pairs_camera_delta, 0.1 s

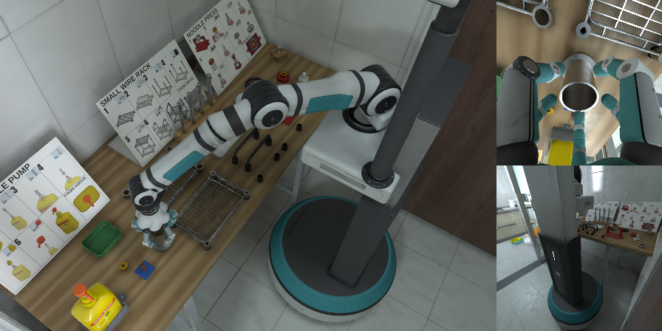R -291 210 1363, -1 57 82, 31 78 -54, 70, tips 0 -43 147, 41 -13 147, 25 35 147, -25 35 147, -41 -13 146. Base. Camera 2093, 1 -58 -82

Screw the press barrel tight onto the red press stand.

position x=+0 y=+2 z=+2 grip=+1 thumb thumb_x=+0 thumb_y=+0 thumb_z=-1 index index_x=+0 index_y=+0 index_z=+0 middle middle_x=+0 middle_y=+0 middle_z=+0 ring ring_x=+0 ring_y=+0 ring_z=+0 little little_x=+0 little_y=+0 little_z=+0 | base forward=+0 left=+0 turn_left=+0.0
